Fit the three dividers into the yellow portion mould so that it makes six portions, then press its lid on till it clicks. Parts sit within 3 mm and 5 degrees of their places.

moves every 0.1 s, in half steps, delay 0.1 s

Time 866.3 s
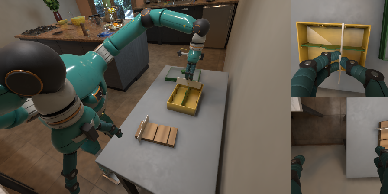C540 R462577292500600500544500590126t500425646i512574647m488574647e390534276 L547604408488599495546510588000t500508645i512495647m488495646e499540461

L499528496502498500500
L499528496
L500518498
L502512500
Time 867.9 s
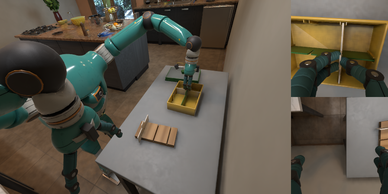C540 R462577292500600500544500590126t500425646i512574647m488574647e390534276 L546622408495600492546509588000t500508645i512495647m488495646e500544466

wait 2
L500502500t500485493i500513494m500512495
L500500500t500501500i500501500m500501500
L500498500t500502500i500499500m500499500
L500494500t500500499
L500474500500506500500t500500499i500499499m500499499
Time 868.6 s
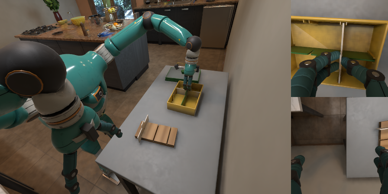C540 R462577292500600500544500590126t500425646i512574647m488574647e390534276 L546622408495600492546509588000t500511645i512494647m488494647e500544466

L495450497500514500500t500501500i500498500m500498500
L482442485500522500500t500512500i500485499m500486500
L465448471500530500500t500518500i500480499m500484500
L454464460500534500500t500513500i500485499m500487500
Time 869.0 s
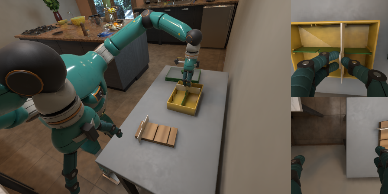C540 R462577292500600500544500590126t500425646i512574647m488574647e390534276 L543611405494600492557509582012t500517645i512487647m488487646e499540465

L447480453500534500500t500504500i500493500e493480481
L442494452500534500500i500500501e495482477
L440500452500536500500
L440504452500536500500
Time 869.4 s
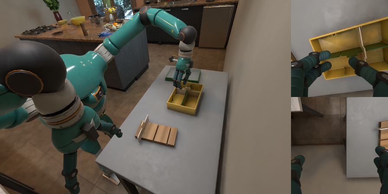C540 R462577292500600500544500590126t500425646i512574647m488574647e390535276 L531608395493600494576509564031t500525645i512476647m488477646e498537460

L442504452498534500500
L442504452498534502500
L442504452500534502500
L442504452500534500500
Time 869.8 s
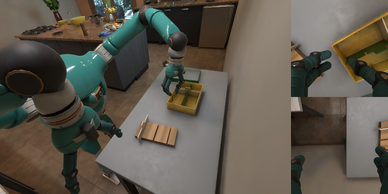C540 R462577292500600500544500590126t500425646i512574647m488574647e390534276 L520608385492600496589509544030t500524645i512477647m488477646e498536456

L442504452500534500500
L442504452500534500500
L442504452500534502500e493492451
L442504452498532502500
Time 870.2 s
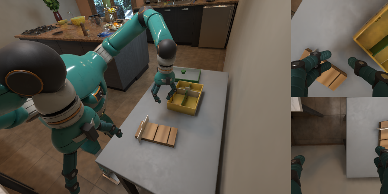C540 R462577292500600500544500590126t500425646i512574647m488574647e390534276 L506609373491600499598509516030t500524645i512477647m488477646e497535443

L440504450498534500500
L440504452500534500500
L442504452500534500500
L442504452498534502500
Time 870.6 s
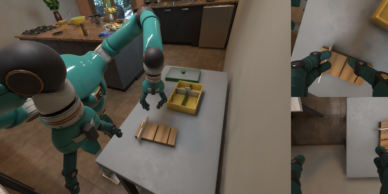C540 R462577292500600500544500590126t500425646i512574647m488574647e390534276 L494610363491600501599509493030t500524645i512477647m488477646e496535435

L445504454498532502500
L458502464500524500500
L470502474500518500500
L484500486
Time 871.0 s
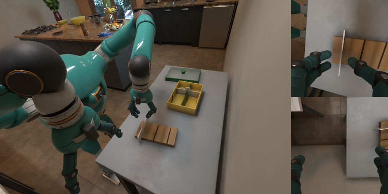C540 R462577292500600500544500590126t500425646i512574647m488574647e390534276 L482611353491600504594510469030t500524645i512477647m488477646e493536422

L495500497
hold
hold
L506520497t500497500i500505499m500504500
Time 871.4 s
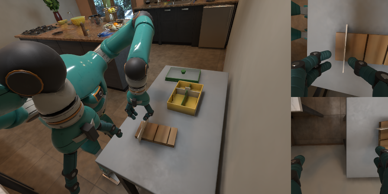C540 R462577292500600500544500590126t500425646i512574647m488574647e390534276 L481611352491599504594510466030t500524645i512477647m488477646e493536422

L510538497t500496500i500506499
L510542497m500504500
L508534497t500496500i500505500m500504500
L504524497t500496500i500504500m500504500
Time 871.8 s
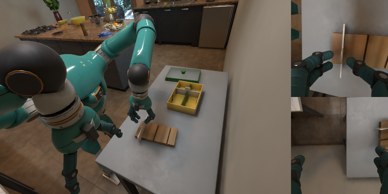C540 R462577292500600500544500590126t500425646i512574647m488574647e390535276 L483618351490599504594510467022t500521645i512482646m488481646e495541420

L500514500t500496500i500504500m500504500
L500508500t500496500i500504500m500504500
Lt500496500i500504500m500504500
L500500500t500496500i500504500m500504500
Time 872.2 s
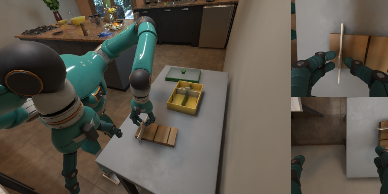C540 R462577292500600500544500590126t500425646i512574647m488574647e390534276 L483621351491599504594510467013t500516645i512487646m488485646e495542419

Lt500496500i500504500m500505500
Lt500496500i500504500m500505500
Lt500496500i500504500m500505500
Lt500496500i500504500m500505500
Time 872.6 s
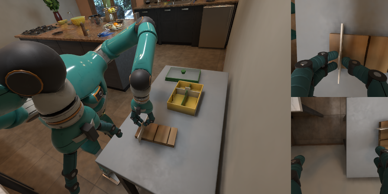C540 R462577292500600500544500590126t500425646i512574647m488574647e390534276 L483621351491599504594510467003t500511645i512491646m488491647e495542420

Lt500496500i500505500m500505500
Lt500495498i500504498m500504498
Lt500484491i500512493m500512493
L500496500t500474483i500520488m500520488
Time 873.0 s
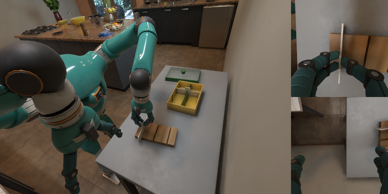C540 R462577292500600500544500590126t500425646i512574647m488574647e390534276 L483621351491599503594510467000t500510646i512493647m488493647e495542420

L500478500t500472482i500521488m500522488
L500456500500502500500i500522488m500522488e491478507
L500446500500512500500e489476506
L502444502500524500500e488478504
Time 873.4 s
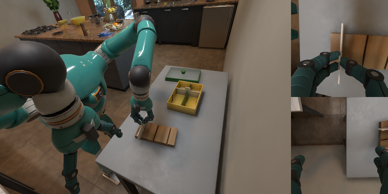C540 R462577292500600500544500590126t500425646i512574647m488574647e390534276 L483616351491599503594510466000t500507644i512494646m488494646e494539420

L511448506502532500500e495488505
L520454515502534498500e500490512
L532468524502536498500
L539480529502536500500
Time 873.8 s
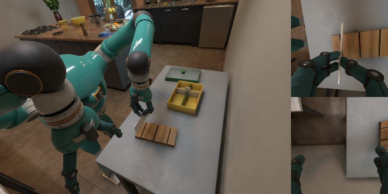C540 R462577292500600500544500590126t500425646i512574647m488574647e390534276 L486603353493600507582509444000t500507644i512494646m488494646e493535424

L543492532502536500500
L543496532500536498500
L543498534500536498500
L543502534502534498500
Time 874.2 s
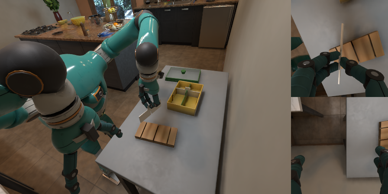C540 R462577292500600500544500590126t500425646i512574647m488574647e390534276 L496602361496600509563509423000t500507644i512494646m488494646e497537430

L543502532502534498500
L543500532502536498500
L543502534502536498500
L543502534500536498500
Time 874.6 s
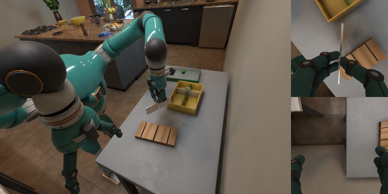C540 R462577292500600500544500590126t500425646i512574647m488574647e390534276 L505602368500599511541510409000t500507644i512494646m488494646e499540437

L545500534500536498500e507504533
L545502534500536498500e505502532
L543502532500534498500
L543502532500534498500
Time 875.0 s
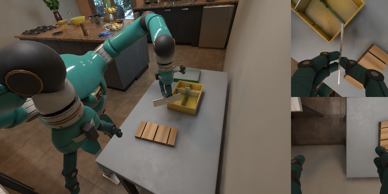C540 R462577292500600500544500590126t500425646i512574647m488574647e390535276 L515602376504599510514510402000t500507644i512494646m488494646e501541444

L543500534499536496500
L543502534500536498500
L543502534500536498500
L543504534500536498500
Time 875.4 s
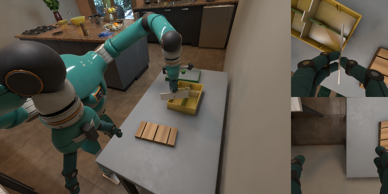C540 R462577292500600500544500590126t500425646i512574647m488574647e390534276 L525603384508599509487510401000t500507644i512494646m488494646e502544452

L543506534500536498500
L543508532499534496500
L536506527499530496500
L528506522500524498500
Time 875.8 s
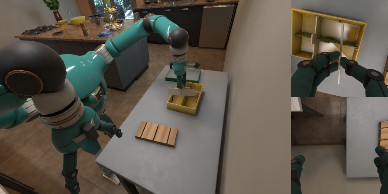C540 R462577292500600500544500590126t500425646i512574647m488574647e390534276 L534604391512599506462510408000t500507644i512494646m488494646e503547458

L516504512500514500500
L507502503
hold
hold
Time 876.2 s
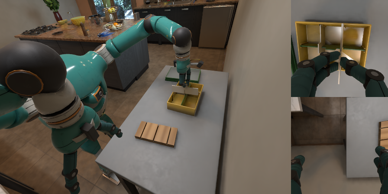C540 R462577292500600500544500590126t500425646i512574647m488574647e390534276 L537605393512599505454510412000t500507644i512494646m488494646e503548460

L500514498500498498500
L500526498502498498500
L500526498
L500518498e500500498
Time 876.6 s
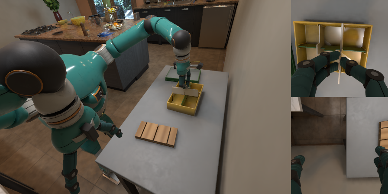C540 R462577292500600500544500590126t500425646i512574647m488574647e390534276 L537608393513599505455511411000t500507644i512494646m488494646e503549459

L496512501
L494508503
L500510502503498506500
L504516499506498511500
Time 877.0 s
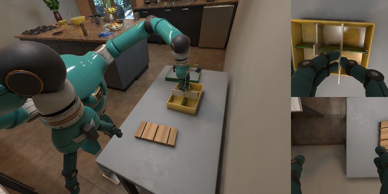C540 R462577292500600500544500590126t500425646i512574647m488574647e390535276 L537611393513599506455511411000t500507644i512494646m488494646e504549459

L506522497506500511500
L506526497503502508500
L504528499503500504500
L502526500
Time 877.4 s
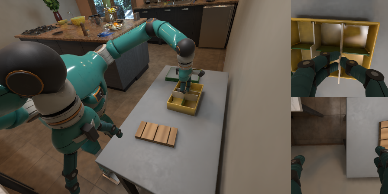C540 R462577291500600500544500590126t500425646i512574647m488574647e390535276 L538615393506599509454511412000t500507644i512494646m488494646e505552456

L500526498
L500524500
L500516500
L500510500
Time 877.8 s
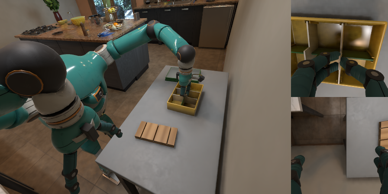C540 R462577292500600500544500590126t500425646i512574647m488574647e390535276 L538621393506599510455512412000t500507644i512494646m488494646e506554455

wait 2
Lt500480489i500517492m500517492
L500500500t500493497i500506498m500506498
L500498500t500501500i500499500m500499500
L500492500
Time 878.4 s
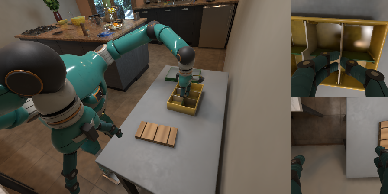C540 R462577292500600500544500590126t500425646i512574647m488574647e390535276 L538622393506599510455512412000t500508644i512493646m488493646e506555455

L500470502t500501499i500499499m500499499
L503446510498500502500t500502499i500498499m500498499
L509438537496498503500t500508500i500491500m500491500
L514446569496496503500t500519501i500481501m500481501e483476561
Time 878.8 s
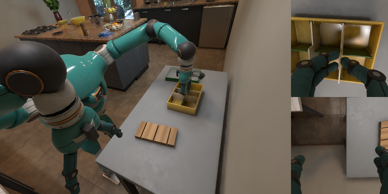C540 R462577291500600500544500590126t500425646i512574647m488574647e390535276 L539614394505599509455510412003t500511644i512491645m488491646e505551459

L519470588496496503500t500524501i500477501m500477501
L522496598
L521508602498498502500t500509500
L521510602496496503500t500502500
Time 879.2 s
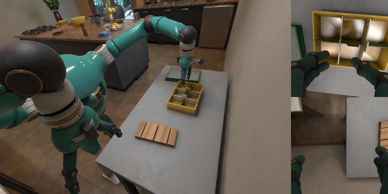C540 R462577292500600500544500590126t500425646i512574647m488574647e390535276 L542609415503600507457507410048t500534645i512469647m488469647e500551476

L521512600496496503500
L523512602496496501500e471510565
L523512602496496501500e468506559
L521512600496498503500e471508551
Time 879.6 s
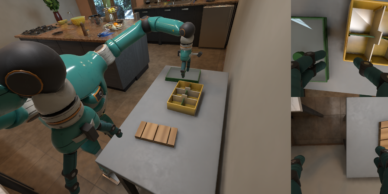C540 R462577292500600500544500590126t500425646i512574647m488574647e390535276 L547612437502600503460504409050t500535645i512467646m488467647e493553491

L520510596496498503500
L519510586498496500500
L515508564498498500500
L510504543
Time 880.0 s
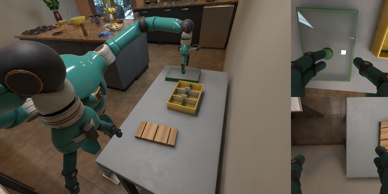C540 R462577292500600500544500590126t500425646i512574647m488574647e390535276 L550614456500600501461501408050t500535645i512467646m488467647e489555498

L505502521
hold
L500500500500498500500
hold
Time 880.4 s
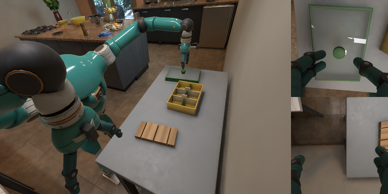C540 R462577292500600500544500590126t500425646i512574647m488574647e390535276 L551614461500600500461500408050t500535645i512467646m488467647e488556500

L500504500t500496500i500504500m500504500
L498522500t500495500i500505500m500505500
L494542501
L496548501t500497500
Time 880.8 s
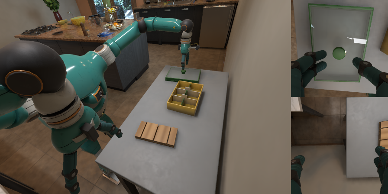C540 R462577292500600500544500590126t500425646i512574647m488574647e390535276 L551618461500600500462500408044t500531645i512470646m488470647e487557500

L498540498t500490498i500507499m500507499
L498528498t500493500i500507500m500507500
L498516500t500489500i500512500m500512500
L500506500t500495500i500505500m500505500
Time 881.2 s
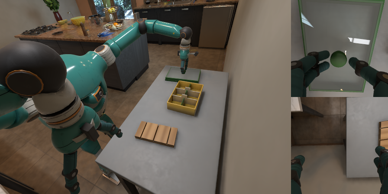C540 R462577292500600500544500590126t500425646i512574647m488574647e390535276 L550626461500600500462500408030t500523645i512477646m488476646e488558500

L500502500t500488496i500509497m500509497
Lt500478490i500517493m500516493
Lt500471485i500523490m500522490
Lt500473486i500522491m500521491
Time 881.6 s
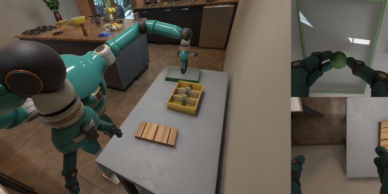C540 R462577292500600500544500590126t500425646i512574647m488574647e390535276 L550626461500600500462500408021t500519644i512480646m488481645e488558500

Lt500472486i500523491m500522492
L500496500
L500476500t500474488i500522492m500520493
L500452500t500480491i500517494m500515494
L500432500t500481492m500515494
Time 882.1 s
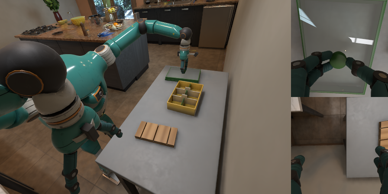C540 R462577292500600500544500590126t500425646i512574647m488574647e390535276 L550623461500600500462500408021t500519644i512480646m488481646e487558501

L500422500500496500500t500480491i500519493m500517493
L499428492500484500500t500477489i500521492m500519492e503480490
L497444482500472500500t500474487i500523491m500521491e504482487
L495462466500466500500t500472486i500524490m500522491e508488485
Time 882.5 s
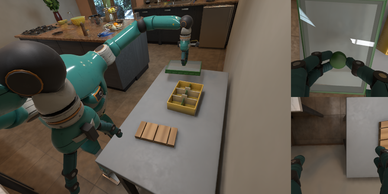C540 R462577292500600500544500590126t500425646i512574647m488574647e390534276 L550609461500600500467500406021t500519644i512480646m488481646e487555500

L493476453498464500500e510490482
L490488447498464500500t500473486
L490496445500464500500
L490500443500464500500
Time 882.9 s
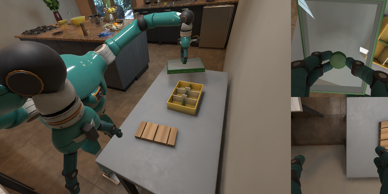C540 R462577292500600500544500590126t500425646i512574647m488574647e390535276 L549603451501600499494499400021t500519644i512480646m488481646e489552496

L490502443498464500500
L490502445498464498500
L492502445498464498500
L492500447498464500500
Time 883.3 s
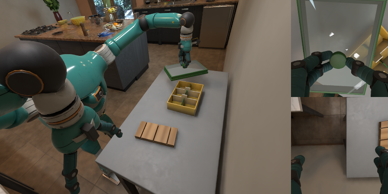C540 R462577292500600500544500590126t500425646i512574647m488574647e390535276 L547603439502600498521498402021t500519644i512480646m488481646e492551491

L490500445500464500500
L490500443500466498500e511486468
L490502443500464498500
L490500445500464498500
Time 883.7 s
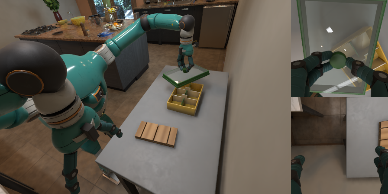C540 R462577292500600500544500590126t500425646i512574647m488574647e390535276 L545603426503600498547497412021t500519644i512480646m488481646e496550484

L490502445498464498500
L490502445498464500500
L490506445500464500500
L490510445500464498500
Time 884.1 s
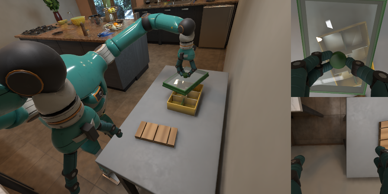C540 R462577292500600500544500590126t500425646i512574647m488574647e390535276 L543604412505600499572496431021t500519644i512480646m488481646e500548474

L490512447500466498500
L493512454500470500500
L495512466500476500500
L497506482500486498500
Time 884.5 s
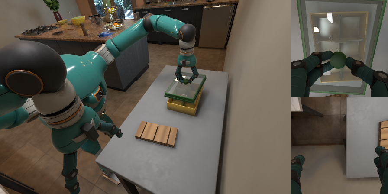C540 R462577292500600500544500590126t500425646i512574647m488574647e390535276 L542607402506600500585495448021t500519644i512480646m488481646e502548467

L499500494
hold
hold
L497512496502500502500
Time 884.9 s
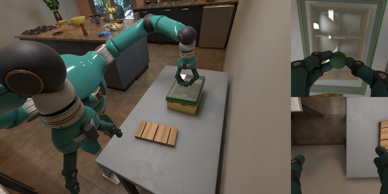C540 R462577292500600500544500590126t500425646i512574647m488574647e390535276 L541607400507600501588494454021t500519644i512480646m488481646e502548465

L495522495504500501500
L497522496
L500516500
L505510503500500502500
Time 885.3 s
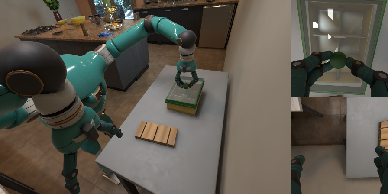C540 R462577292500600500544500590126t500425646i512574647m488574647e390535276 L541611399506600502588496454021t500519644i512480646m488481646e503549464

L509506505
L510506503501500504500e501498492
L508506501499500506500
L504506499499500506500
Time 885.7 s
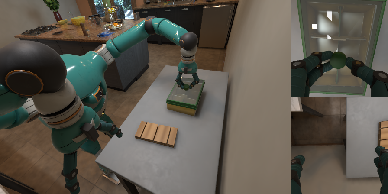C540 R462577292500600500544500590126t500425646i512574647m488574647e390535276 L542613400504600503589498454021t500519644i512480646m488481646e503550463

L502508502499500506500
L502506500
L500504500500500502500
hold
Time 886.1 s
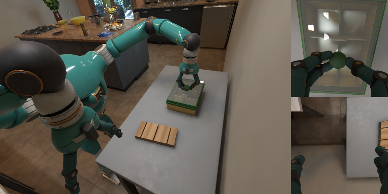C540 R462577292500600500544500590126t500425646i512574647m488574647e390534276 L543614400500600502589501454021t500518644i512480646m488481646e504551462

hold
L500510500
L502516500
L502522500
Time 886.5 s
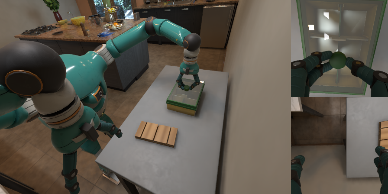C540 R462577292500600500544500590126t500425646i512574647m488574647e390534276 L543615400500600502589501454021t500518644i512480646m488481646e504551462

L502526500
L502528500
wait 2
L502514500
L502504500
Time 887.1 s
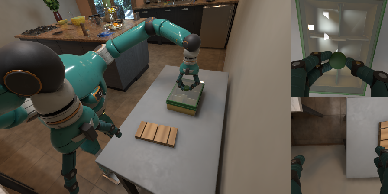C540 R461577292500600500544500590126t500425646i512574647m488574647e390535276 L543615400500600502589501454021t500518643i512479646m488481646e504551461

L502498500
L502494500
L500494500
hold
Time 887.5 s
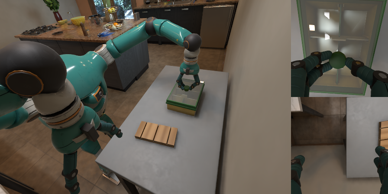C540 R462577292500600500544500590126t500425646i512574647m488574647e390535276 L543615400499600502589502454021t500518644i512479646m488481646e504551461

hold
L502498500t500486494i500513496m500512496
L502502500t500500499i500501500m500501500
Lt500502500i500499500m500499500
L502498500t500501500
